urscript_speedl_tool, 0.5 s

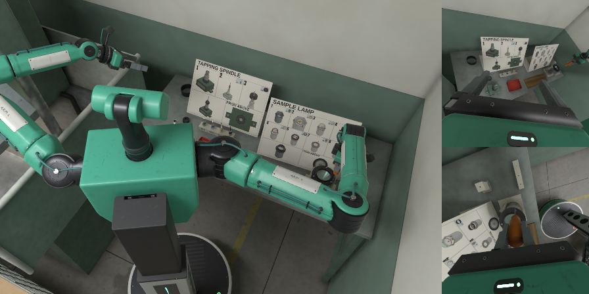R 469 1203 776, 1 100 -1, -52 0 -86, 25. L -334 937 1098, 76 58 31, 53 -27 -80, 110. Base. Camera 2283, -1 81 59, 100 1 0

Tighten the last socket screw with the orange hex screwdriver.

speedl(in_tool([-0.003, 0.002, 0.001, 0.00, -0.01, 1.83]), a=5) # right
rq_move(255) # right
speedl(in_tool([0.000, 0.000, 0.000, 0.00, 0.00, 0.00]), a=5) # left
rq_move(0) # left
set_base([0.000, 0.000, 0.000])
